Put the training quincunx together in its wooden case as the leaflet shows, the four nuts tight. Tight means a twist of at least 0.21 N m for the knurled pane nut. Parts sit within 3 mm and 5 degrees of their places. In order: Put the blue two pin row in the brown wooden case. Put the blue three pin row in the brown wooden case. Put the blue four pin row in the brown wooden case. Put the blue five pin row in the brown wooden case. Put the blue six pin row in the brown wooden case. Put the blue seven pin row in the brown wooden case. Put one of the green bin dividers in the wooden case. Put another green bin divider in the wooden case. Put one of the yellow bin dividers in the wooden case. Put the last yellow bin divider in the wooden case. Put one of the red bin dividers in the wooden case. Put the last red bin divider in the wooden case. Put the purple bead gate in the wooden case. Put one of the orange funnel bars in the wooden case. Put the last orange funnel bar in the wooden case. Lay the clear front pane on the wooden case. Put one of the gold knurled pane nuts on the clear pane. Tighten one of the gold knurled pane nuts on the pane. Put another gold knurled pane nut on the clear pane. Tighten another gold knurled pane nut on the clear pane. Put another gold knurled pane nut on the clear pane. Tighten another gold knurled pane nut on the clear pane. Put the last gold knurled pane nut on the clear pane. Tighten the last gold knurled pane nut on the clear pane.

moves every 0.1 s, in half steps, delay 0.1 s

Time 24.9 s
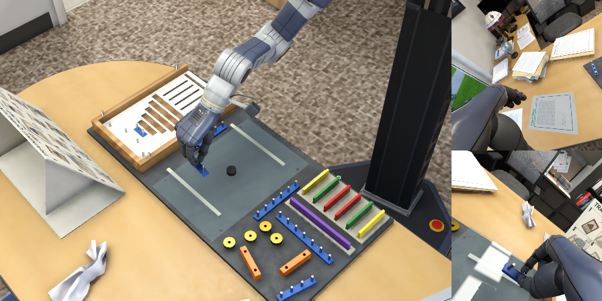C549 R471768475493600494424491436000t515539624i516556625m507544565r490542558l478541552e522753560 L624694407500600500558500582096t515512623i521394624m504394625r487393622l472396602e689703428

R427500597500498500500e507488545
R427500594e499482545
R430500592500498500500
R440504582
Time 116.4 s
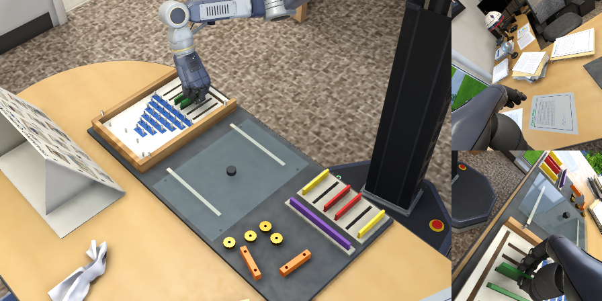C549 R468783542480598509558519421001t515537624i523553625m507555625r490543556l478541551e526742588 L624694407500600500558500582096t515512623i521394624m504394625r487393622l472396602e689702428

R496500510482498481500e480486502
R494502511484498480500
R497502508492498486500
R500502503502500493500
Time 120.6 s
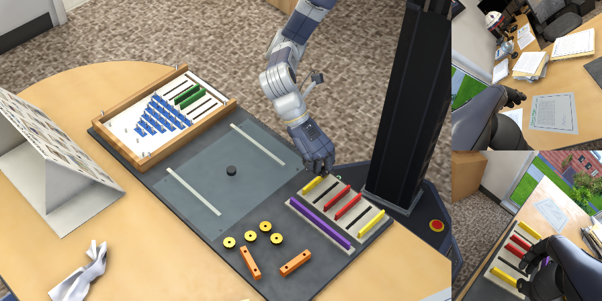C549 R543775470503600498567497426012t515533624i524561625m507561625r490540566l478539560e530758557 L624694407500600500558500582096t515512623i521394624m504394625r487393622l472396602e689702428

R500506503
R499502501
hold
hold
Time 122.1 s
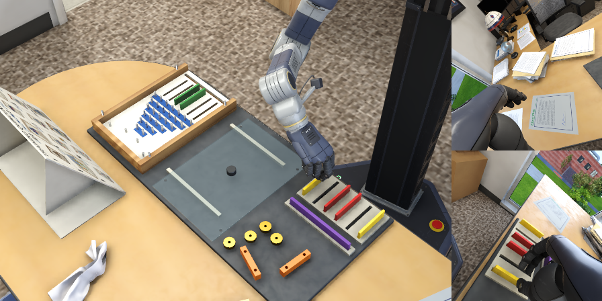C549 R543779470503600497567496426012t515533624i524561625m507561625r490540566l478539560e533758558 L624694407500600500558500582096t515512623i521394624m504394625r487393622l472396602e689703428

R503530503
R500526503t500503500i500497500m500496500
R500518503t500504500i500496500
R500512503t500504500m500495500
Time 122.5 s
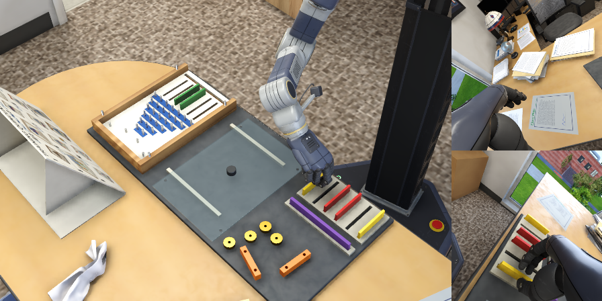C549 R544786470503600498567496426009t515534624i524559625m507559625r490540566l478539560e537759559 L624694407500600500558500582096t515512623i521394624m504394625r487393622l472396602e689702428

Rt500504500i500496500m500495500
Rt500504500i500496500m500495500
Rt500499500i500496500m500501500
Rt500503499i500499500m499498499
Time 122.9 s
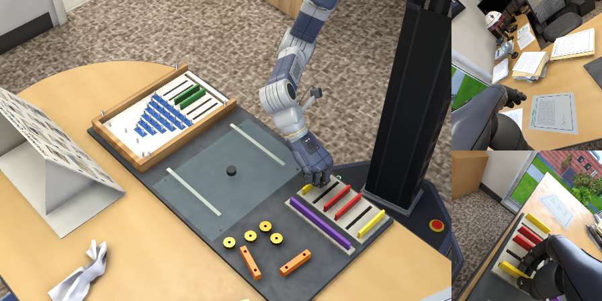C549 R544787470503600497567496426003t515537625i524555625m507555626r490540566l478539560e537759560 L624694407500600500558500582096t515512623i521394624m504394625r487393622l472396602e689702428

Rt501509497i499498499m499496498r500500499l501500499
Rt502515495i499496498m499493497r500500497l501500497
R500498503t502516495i498494498m500493497
R500490503t502514495i499494497r500500497l501500497
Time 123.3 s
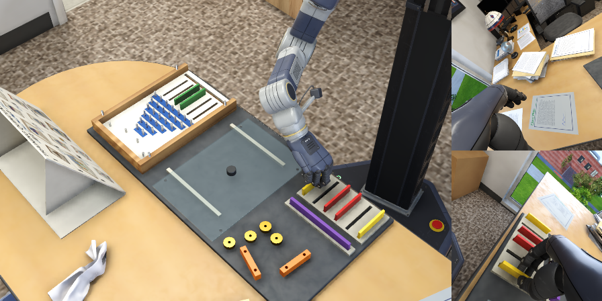C549 R544787470503600498567496426002t515538624i524555625m506555625r490540564l479539558e537759560 L624694407500600500558500582096t515512623i521394624m504394625r487393622l472396602e689703428

R500478503m499492496r500500497l501501497
R499458501t501513495
R499444501r500500497l500500498
R494440508l500500498
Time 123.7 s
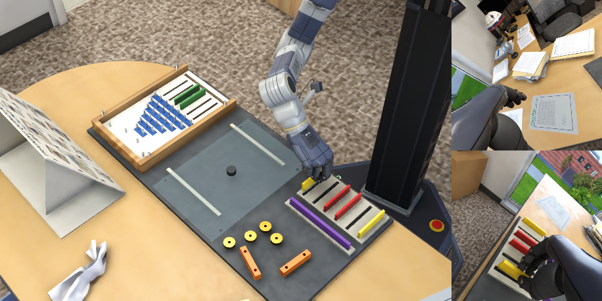C549 R543781470503600498567496426001t515539624i524555625m506555625r491540561l480540555e536759558 L624694407500600500558500582096t515512623i521394624m504394625r487393622l472396602e689703428

R484442518r500501497l500500498
R470454532
R454468547
R435480565r499501499l500501499
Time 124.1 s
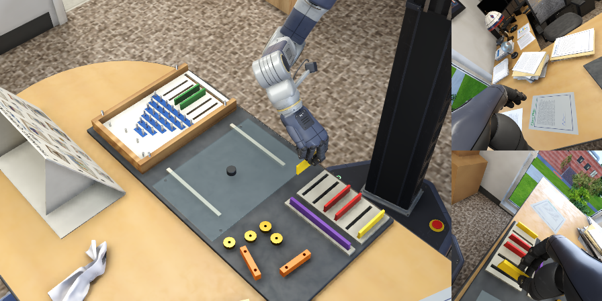C549 R540769474502600497567496426001t515539624i524555625m506555625r491541558l479540552e529757558 L624694407500600500558500582096t515512623i521394624m504394625r487393622l472396602e689703428

R422490577e505488545
R416498583e502486548
R414500587r500501499l500501499
R410502588
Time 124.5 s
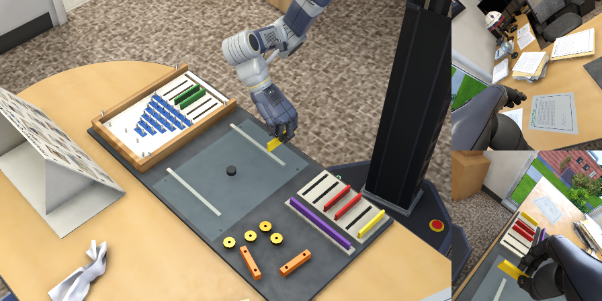C549 R521767492503600497567496426001t515539624i524555625m506555625r490542557l479541552e530755567 L624694407500600500558500582096t515512623i521394624m504394625r487393622l472396602e689703428

R410502588501498501500
R412500587
R412500587e474468542
R412500587e471462542
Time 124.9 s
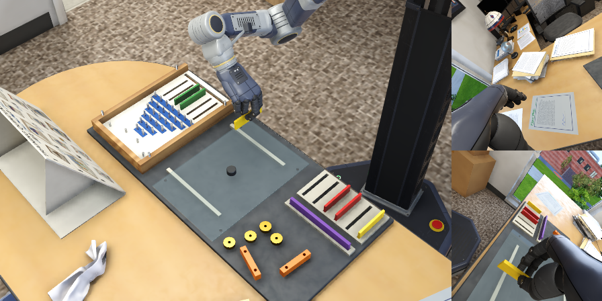C549 R501766511502600497568496426001t515539624i524555625m506555625r490542556l478541551e528751575 L624694407500600500558500582096t515512623i521394624m504394625r487393622l472396602e689703428

R412500587e468462536
R413500586e465460530
R414500584e462454530
R414500584e458438537
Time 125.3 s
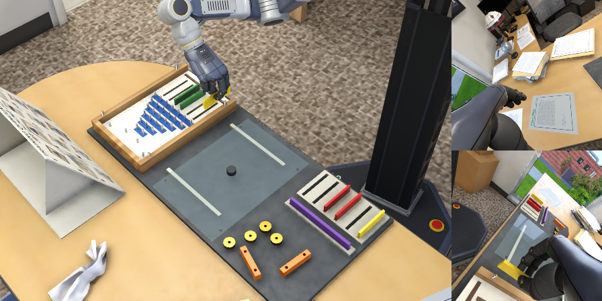C549 R481767530503600497568496426001t515539624i524555625m506555625r490542556l478541551e521742584 L624694407500600500558500582096t515512623i521394624m504394625r487393622l472396602e689703428

R416500583e457438530
R425504575e460450513
R438510562e465462503
R454514547
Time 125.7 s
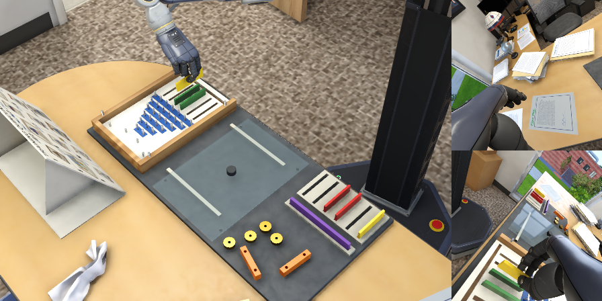C549 R463767547503600497568496426001t515539624i524555625m506555625r490542556l478541551e512730589 L624694407500600500558500582096t515512623i521394624m504394625r487393622l472396602e689703428

R470518532
R484520518
R494518508
R500512503
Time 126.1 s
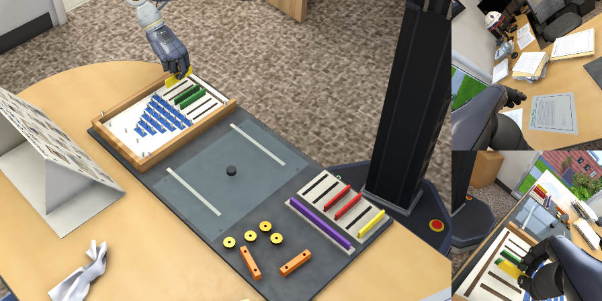C549 R457772553502600497568496426001t515539624i524555625m506555625r490542556l478541551e508726589 L624694407500600500558500582096t515512623i521394624m504394625r487393622l472396602e689703428

hold
R503502500
hold
Rt500513496i498493498r500501500
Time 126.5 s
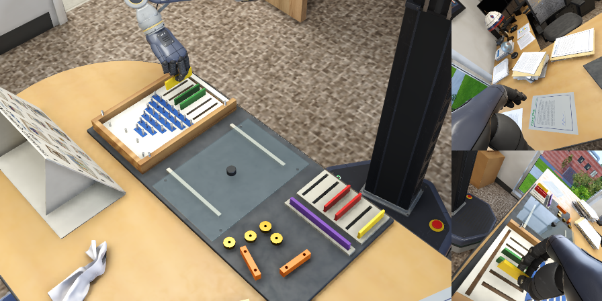C549 R457773553502600497568497426001t515539624i524555625m506555625r490542556l478541551e508726588 L624694407500600500558500582096t515512623i521394624m504394625r487393622l472396602e689702428

hold
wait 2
R503498500
hold
R503498500
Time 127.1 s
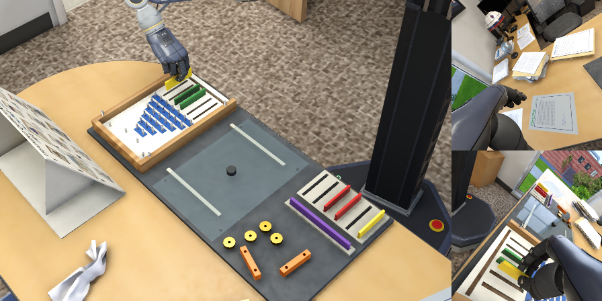C549 R457773553502600497568497426001t514538624i523555625m506555625r490543556l478541551e508726588 L624694407500600500558500582096t515512623i521394624m504394625r487393622l472396602e689702428

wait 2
R501500501496500498500
R500500503493500498500
R501502504486500497500
R501504507480498497500
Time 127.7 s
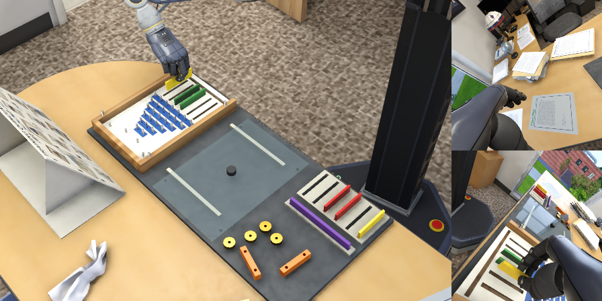C549 R457773553503600495568494426001t514538624i523555625m506555625r490543556l478541551e508727588 L624694407500600500558500582096t515512623i521394624m504394625r487393622l472396602e689703428

R500508508479498495500
R500510506479498495500
R501518504486498497500
R501528504
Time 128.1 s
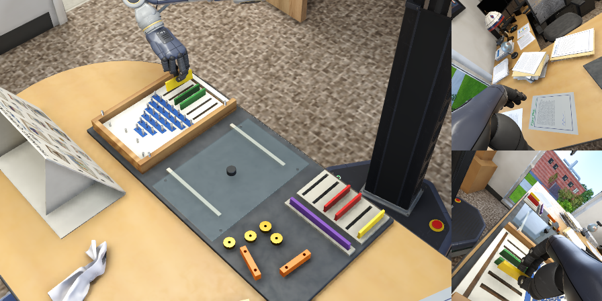C549 R457775554507598479568480429001t514538624i523555625m506555625r490543556l478541551e507727587 L624694407500600500558500582096t515512623i521394624m504394625r487393622l472396602e689703428

R500528503
R501522501500500500500
R503514500
R503508500
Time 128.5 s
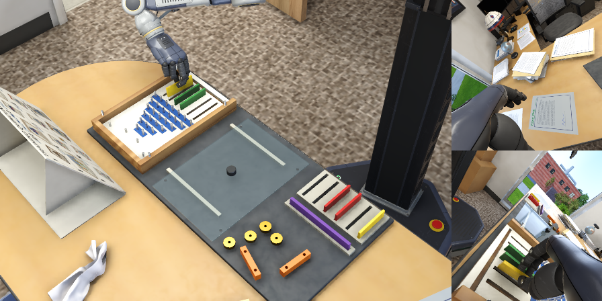C549 R457780554508597477568478430001t514538624i523555625m506555625r490543556l478541551e506728585 L624694407500600500558500582096t515512623i521394624m504394625r487393622l472396602e689703428

R500504503
hold
R500500503501500501500
R501500501504502504500
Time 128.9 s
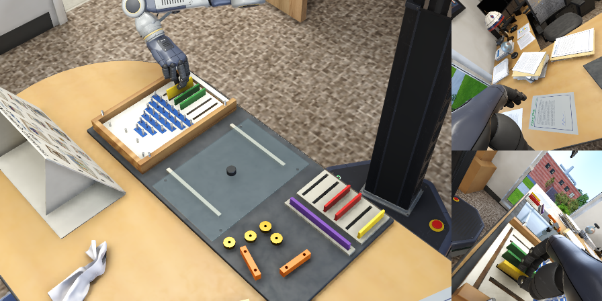C549 R457782554508597477568478430001t514538624i523555625m506554625r490543556l478541551e506728584 L624694407500600500558500582096t515512623i521394624m504394625r487393622l472396602e689703428

R506500500511502512500
R509500497515502516500e531512523
R510500493518502516500
R510502493519502515500
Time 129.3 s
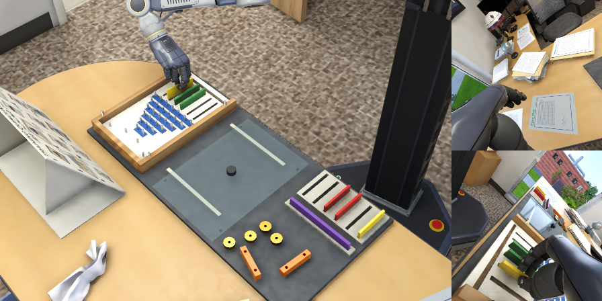C549 R457783554500599484569488428001t514538624i523555625m506554625r490543556l478541551e510730587 L624694407500600500558500582096t515512623i521394624m504394625r487393622l472396602e689702428

R507502496515502507500
R504502499509500497500
R500504500504500490500
R497506500502500487500
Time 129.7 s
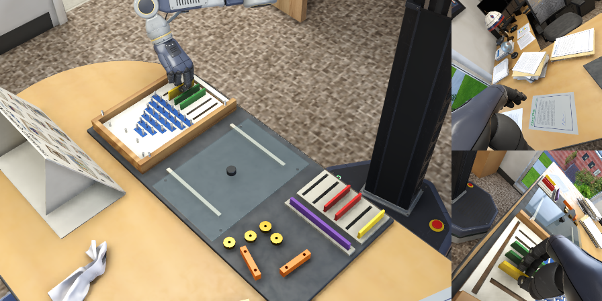C549 R458783553495600496568500427001t514538624i523555625m506554625r490543556l478541551e513731589 L624694407500600500558500582096t515512623i521394624m504394625r487393622l472396602e689702428

R497506500499500487500
R497504500499500490500
hold
R500502500499500499500
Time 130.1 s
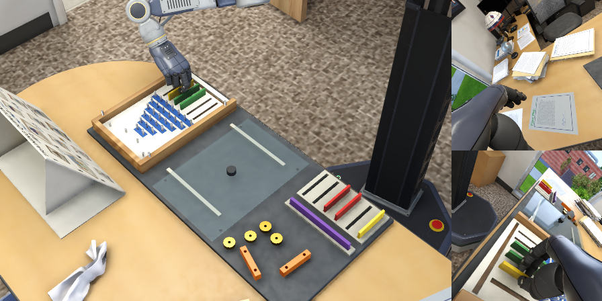C549 R458784553504600496568494427001t514538624i523554625m506554625r490543556l478541551e508729586 L624694407500600500558500582096t515512623i521394624m504394625r487393622l472396602e689702428

hold
hold
R500502500t500510497i499495498m500495498
Rt500503499i500498499m500498499
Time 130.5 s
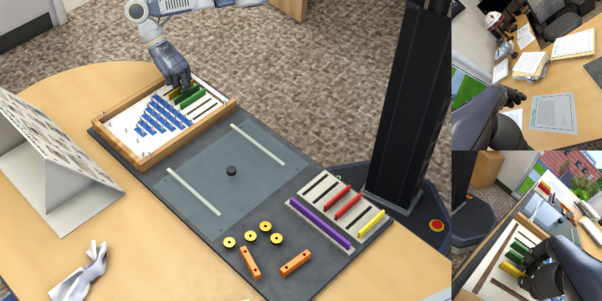C549 R458784553505600495568493427001t514538624i523554625m506554625r490543556l478541551e507729585 L624694407500600500558500582096t515512623i521394624m504394625r487393622l472396602e689703428

R500500500t500499500i500501500m500501500
Rt500498500i500502500m500502500
R501498501t500497500i500504500m500504500
R501496501i500503500
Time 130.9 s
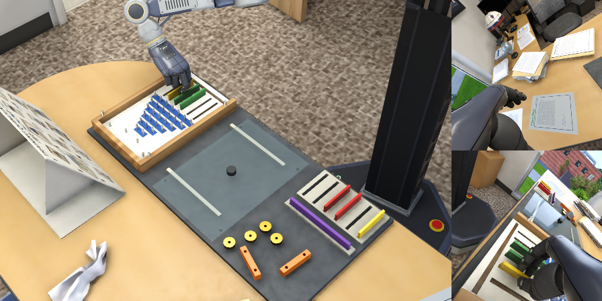C549 R457784553505600495568493427005t514536625i524556625m506555625r490543556l478541551e507729585 L624694407500600500558500582096t515512623i521394624m504394625r487393622l472396602e689703428

R501488501
R503476500t500498500i500502500m500502500
R507460496m500502500r500500503l501498502
R514448489t501499500r500499504l500498505
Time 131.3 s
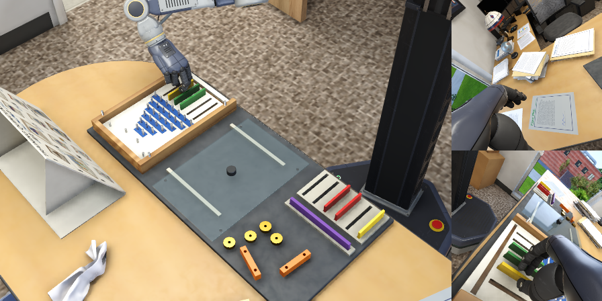C549 R458782553505600496568494427010t514534625i524559625m506559625r490543556l478541551e508729586 L624694407500600500558500582096t515512623i521394624m504394625r487393622l472396602e689702428

R529454472i500501500r500496505l500499504e517504515
R546470456r500498505l500499503e527516511
R565484438r499500504l500500502e537534501
R578492426500500500500r500501503e543546493
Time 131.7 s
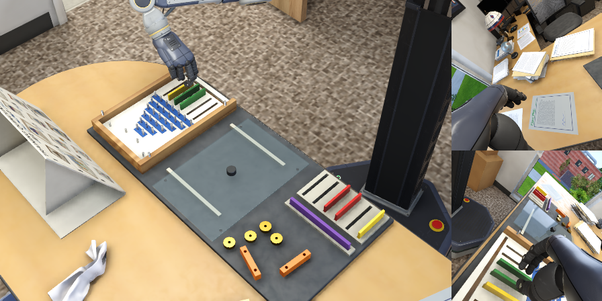C549 R464773547504600496568494427013t515533625i524560625m506560625r490540562l478539555e512730589 L624694407500600500558500582096t515512623i521394624m504394625r487393622l472396602e689702428

R584496417r500500502l501500502e541548485
R588498413r500500502l501500502e539546480
R588500413e537542475
R590500414r500500501l500500502e533540471
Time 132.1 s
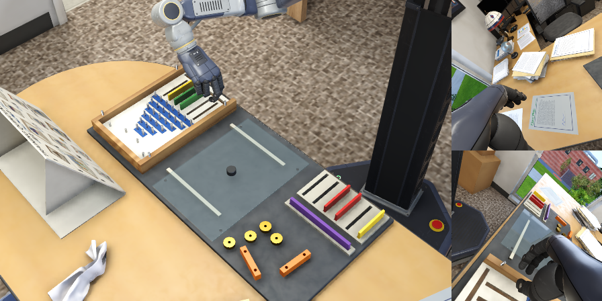C549 R482772529504600496568495427013t515533625i524561625m506560625r490541565l479539558e521740586 L624694407500600500558500582096t515512623i521394624m504394625r487393622l472396602e689702428

R588500416500500500500e529536470
R588500416e525532465
R588498413e521530461
R588498413e515528461
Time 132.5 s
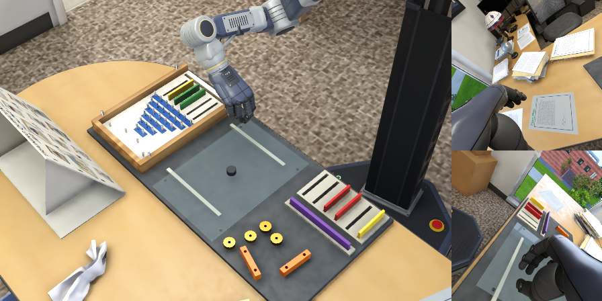C549 R501772510503600497568496427013t515533625i524561625m506560625r490541566l479539560e528748579 L624694407500600500558500582096t515512623i521394624m504394625r487393622l472396602e689702428

R587500414
R587500414
R588498416
R588498416499500501500
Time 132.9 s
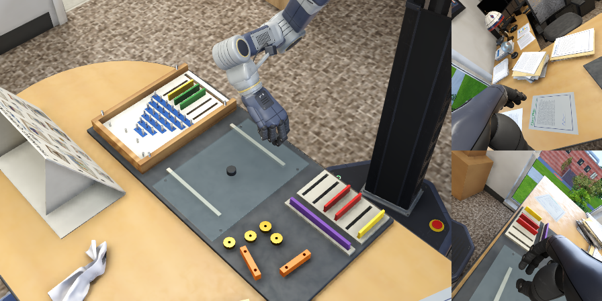C549 R519772492504600497568495427013t515533625i524561625m506560625r490541566l479539560e530754569 L624694407500600500558500582096t515512623i521394624m504394625r487393622l472396602e689702428

R587500414
R586500416
R586500416500502500500e463494433
R586500416e458488421
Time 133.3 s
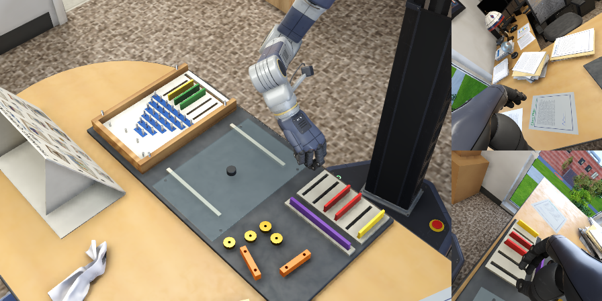C549 R541772471503600497568496427013t515533625i524561625m506560625r490541566l479539560e526756557 L624694407500600500558500582096t515512623i521394624m504394625r487393622l472396602e689702428

R584500414e463484411
R583500416
R574502424
R562504435
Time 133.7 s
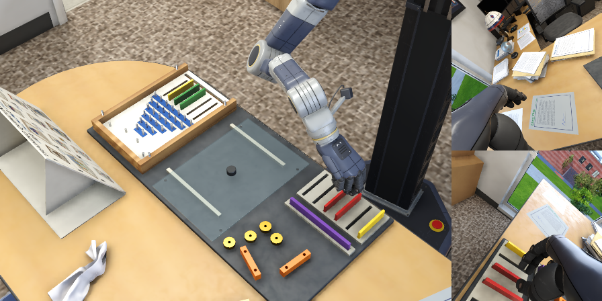C549 R560772452503600498568497427013t515533625i524561625m506560625r490541566l479539560e518752537 L624694407500600500558500582096t515512623i521394624m504394625r487393622l472396602e689702428

R548510452
R532514467
R516514479499500501500
R507514490
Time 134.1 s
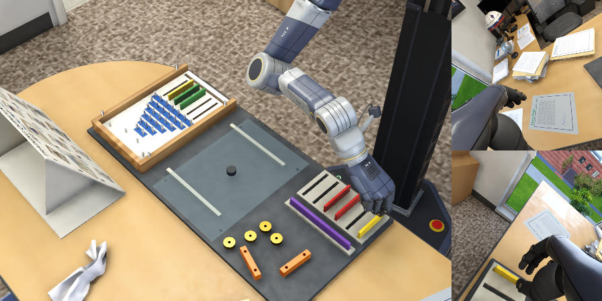C549 R572774440503600498568497426013t515533625i524561625m506561625r490541566l479539560e518749524 L625694407500600500558500582096t515512623i521394624m504394625r487393622l472396602e689702428

R501510499
R499506501
hold
hold
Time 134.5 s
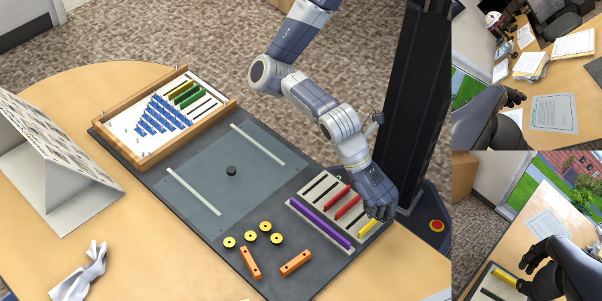C549 R573776439502600498568497427013t515533625i524561625m506561625r490541566l479539560e519749523 L624694407500600500558500582096t515512623i521394624m504394625r487393622l472396602e689702428

hold
hold
hold
R497498503
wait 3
R498508504
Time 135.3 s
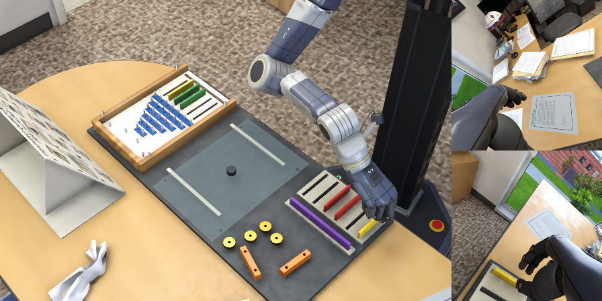C549 R573776439502600498568497427013t515533625i524561625m506561625r490541566l479539560e519749523 L624694407500600500558500582096t515512623i521394624m504394625r487393622l472396602e689702428

R498516504
R497524503
R499530501
R500530503e504506510
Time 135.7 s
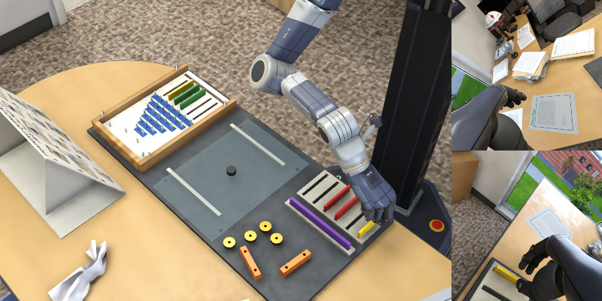C549 R572780439502600498568497427013t515533625i524561625m506561625r490541566l479539560e520750524 L624694407500600500558500582096t515512623i521394624m504394625r487393622l472396602e689702428

R500526503t500505500i500497500m500496500e504504510
R499518501t500506500i500496500m500495500e504504507
R499512501t500506500i500496500m500495500e501502504
R500506503t500506500i500496500m500495500e500502503
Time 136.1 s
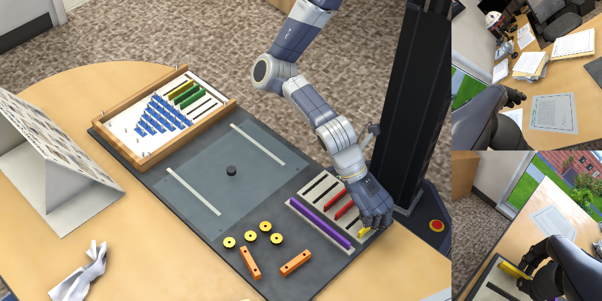C549 R572786439502600498568497427007t515536625i524558625m506557625r490541566l479539560e521752526 L624694407500600500558500582096t515512623i521394624m504394625r487393622l472396602e689702428

Rt500501500i500496500m501500500e500500503
Rt500505499i500499500m500498499
Rt501510497i499498499m500496498r500500499l500500499
Rt502516494i499495498m499493497r500500497l501500497
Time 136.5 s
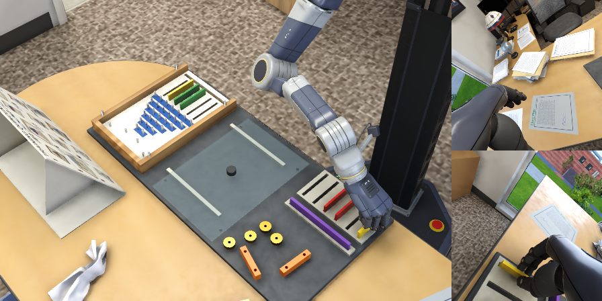C549 R572787439502600498568497427003t515537625i524556626m507556626r490541566l479539560e521752527 L624694407500600500558500582096t515512623i521394624m504394625r487393622l472396602e689702428

Rt502516494i498493497m499492496
R500498503r500500497l501501497
R500490503r500500497l501500497
R500476503l500500498
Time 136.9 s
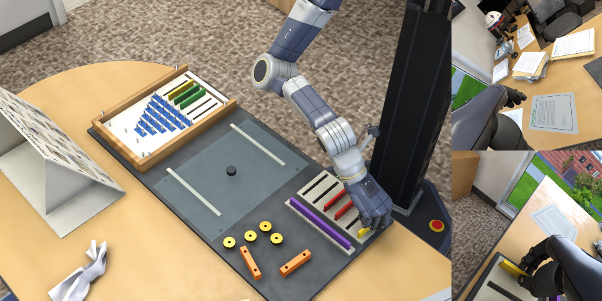C549 R572787439502600498568497427001t515540625i523556625m506556625r490541563l479539557e521752527 L624694407500600500558500582096t515512623i521394624m504394625r487393622l472396602e689702428

R499458501r500500497l500500498
R497446503
R494440508r500501497l500501498
R487442515
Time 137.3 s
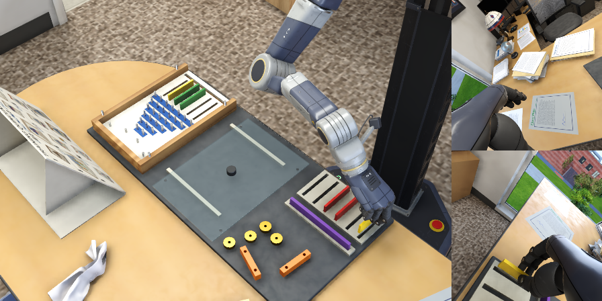C549 R572779439502600498568497427001t515540625i523556625m506556625r490540560l479540554e519750524 L624694407500600500558500582096t515512623i521394624m504394625r487393622l472396602e689702428

R471452530e480494514
R455464546r499501498l500501498e484502538
R439478561e493512565
R426490576500500500500e505520584
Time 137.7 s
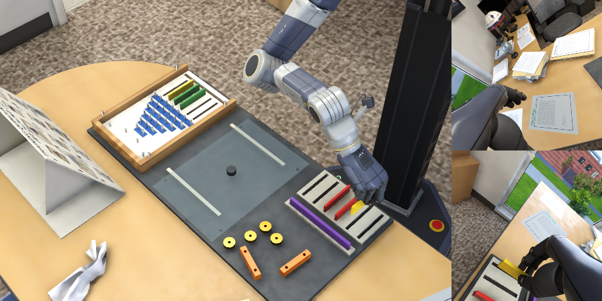C549 R566768445502600497568496426001t515540625i523556625m506556625r490541557l479541552e515749528 L625694407500600501558500582096t515512623i521394624m504394625r487393622l472396602e689702428

R419498583e516522592
R416500586e526518588
R414500587e531514581
R414500587e531508573
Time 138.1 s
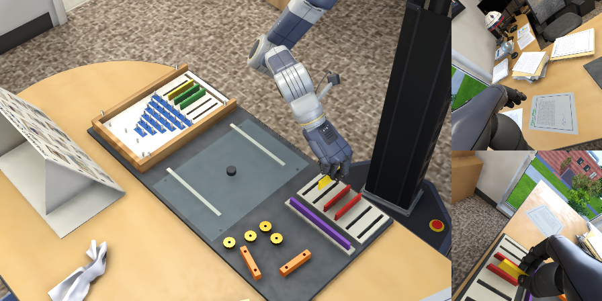C549 R551767460502600496567496426001t515540625i523556625m506556625r490542556l478541551e519753547 L624694407500600500558500582096t515512623i521394624m504394625r487393622l472396602e689702428

R414500587e530502563
R414502587e523498556
R414502587e514494550
R413502588e506490547
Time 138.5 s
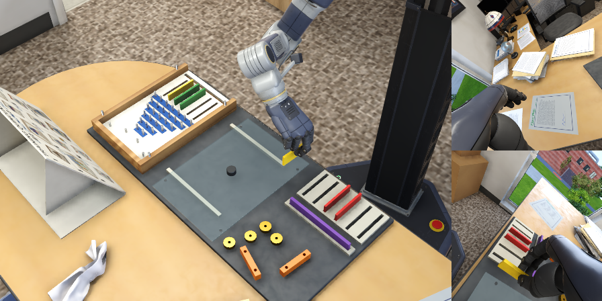C549 R529767481502600496567496426001t515540625i523556625m506556625r490542556l478541551e527755562 L624694407500600500558500582096t515512623i521394624m504394625r487393622l472396602e689703428

R413500588e498484544
R413500586e492480541
R413502586e485476539
R413502586e481474538
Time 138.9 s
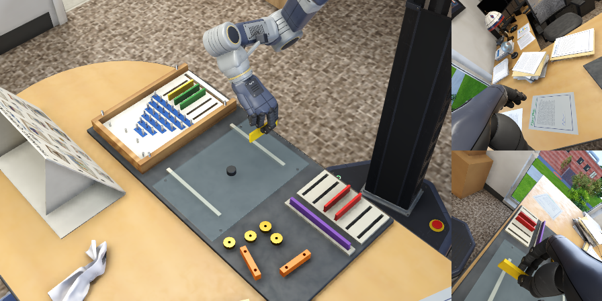C549 R510767499502600497568496426001t515540625i523556625m506556625r490542556l478541551e528752572 L624694407500600500558500582096t515512623i521394624m504394625r487393622l472396602e689702428

R414500587e476470536
R414500587e474466536
R416500586e470464532
R420500582e470462526
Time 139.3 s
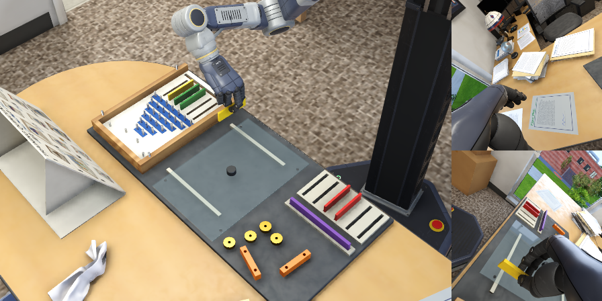C549 R493767516502600497568496426001t515540625i523556625m506556625r490542556l478541551e523745580 L624694407500600500558500582096t515512623i521394624m504394625r487393622l472396602e689703428

R430504572e473466521
R441510559t501514495r500501499e476472515
R456516544e481480509
R471520530
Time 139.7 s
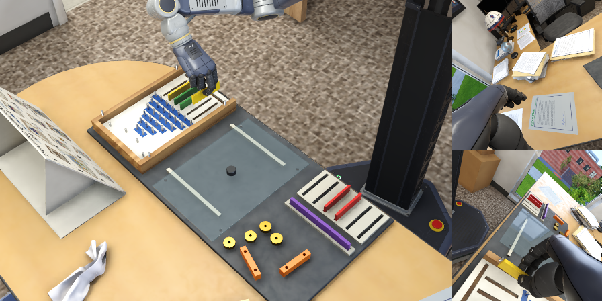C549 R475768534503600497568496426001t515540625i523556625m506556625r490542556l478541551e517738585 L624694407500600500558500582096t515512623i521394624m504394625r487393622l472396602e689703428

R484520518
R494516508
R500510503
R501506501
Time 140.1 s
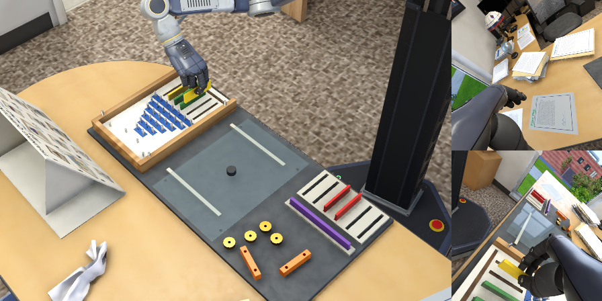C549 R470772539502600497568496427001t515540625i523556625m506556625r490543556l478541551e516737586 L624694407500600500558500582096t515512623i521394624m504394625r487393622l472396602e689702428

hold
hold
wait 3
R504498499
hold
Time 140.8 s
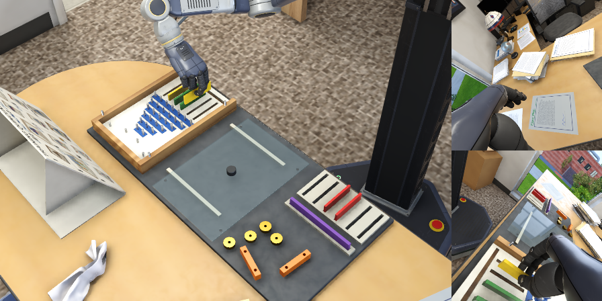C549 R470773539502600497568497426001t515540625i523556625m506556625r490543556l478541551e516737586 L624694407500600500558500582096t515512623i521394624m504394625r487393622l472396602e689702428

hold
hold
R501500501500500503500
R503500500503500506500
R504502499505500509500
